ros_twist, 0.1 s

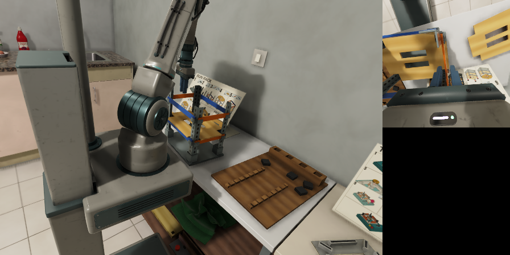R 420 371 259, 0 0 -100, 4 100 0, 20. Base. Camera -148 -513 604, 52 71 -47, 83 -54 11

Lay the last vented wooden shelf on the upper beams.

twist: {linear: {x: -0.016, y: 0.150, z: 0.068}, angular: {x: 0.00, y: -0.01, z: -0.60}}
gripper: {position: 0.037}
cmd_vel: {linear: {x: 0.000, y: 0.000}, angular: {z: 0.00}}
